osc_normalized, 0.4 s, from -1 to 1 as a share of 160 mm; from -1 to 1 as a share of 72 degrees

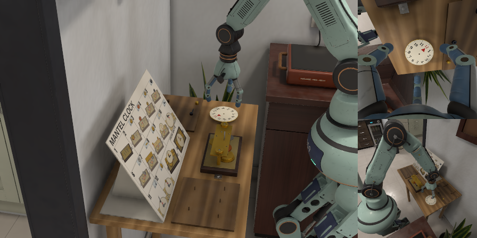R 336 -213 906, 1 0 -100, 60 -80 0, 105, tips 0 -63 148, 52 30 148, -51 29 148. Base. Camera 597 1303 1816, -5 -83 -55, -100 6 0

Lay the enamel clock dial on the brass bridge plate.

[-0.025, -0.190, -0.240, -0.002, 0.002, 0.212, -0.69, 0.000, -0.082, -0.014, 0.115, 0.070, -0.008, -0.124, 0.076, -0.008, 0.000, 0.000, 0.000]
